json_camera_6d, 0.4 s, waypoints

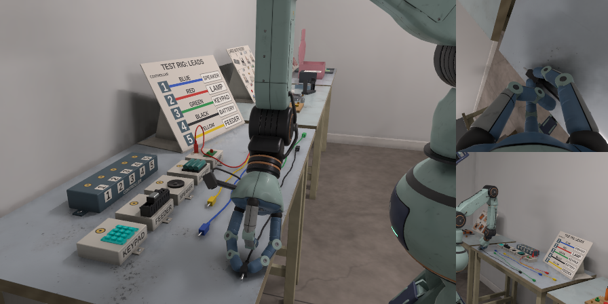R 30 178 583, -21 90 -37, 21 41 89, 19, tips 0 28 103, 13 3 148, -10 3 146. Base. Camera 378, 0 -94 -33
{"arm": {"position": [0.030, 0.178, 0.583], "rotation": [-0.956, -0.105, 0.273, 0.208, 0.413, 0.887], "gripper": 0.019, "thumb": [0.000, 0.028, 0.103], "index": [0.013, 0.003, 0.148], "middle": [-0.010, 0.003, 0.146]}, "base": [0.000, 0.000, 0.000]}

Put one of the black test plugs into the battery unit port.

{"arm": {"position": [0.028, 0.164, 0.581], "rotation": [-0.956, -0.108, 0.273, 0.208, 0.405, 0.890], "gripper": 0.004, "thumb": [0.000, 0.028, 0.102], "index": [-0.002, 0.003, 0.141], "middle": [0.005, 0.001, 0.138]}, "base": [0.000, 0.000, 0.000]}
